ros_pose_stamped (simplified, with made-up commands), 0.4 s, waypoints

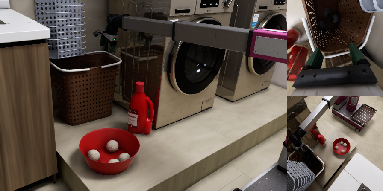R 89 -1286 483, 5 -31 -95, 12 -94 31, 76. Camera 1031 156 965, -60 -68 -42, -77 64 7
pose: {position: {x: 0.0885, y: -1.2860, z: 0.4832}, orientation: {x: 0.986, y: 0.061, z: 0.018, w: 0.156}}
gripper: {position: 0.0762}

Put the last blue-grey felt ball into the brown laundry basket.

pose: {position: {x: 0.0751, y: -1.2143, z: 0.5467}, orientation: {x: 0.986, y: 0.061, z: 0.017, w: 0.157}}
